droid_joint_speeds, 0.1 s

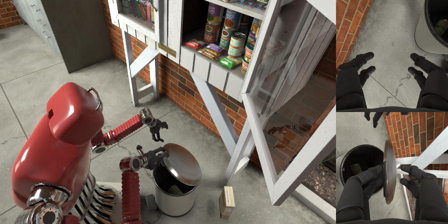R joints 64 6 -79 121 3 -78 60, 468 194 545, 55 59 -59, 57 24 78, 38, tips 18 -27 146, 18 27 146, -18 27 146, -18 -27 146. L joints 13 7 30 126 11 -93 50, 448 467 401, 37 20 -91, -24 -92 -30, 81, tips 19 48 147, 18 -48 147, -18 -48 147, -18 48 146. Torso joints 78. Camera 524 -444 1522, -3 71 -71, 100 5 1

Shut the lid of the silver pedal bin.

[-0.27, 0.20, -0.46, 0.01, -0.68, 0.15, 0.21, 0.70, 0.000, 0.000, 0.000, 0.000, 0.000, 0.000, 0.000, 0.000, 0.000, 0.000, 0.000, 0.000, -0.01, 0.00, 0.00, 0.00, 0.00, 0.01, 0.00, 0.35, 0.000, 0.000, 0.000, 0.000, 0.000, 0.000, 0.000, 0.000, 0.000, 0.000, 0.000, 0.000, 0.003]
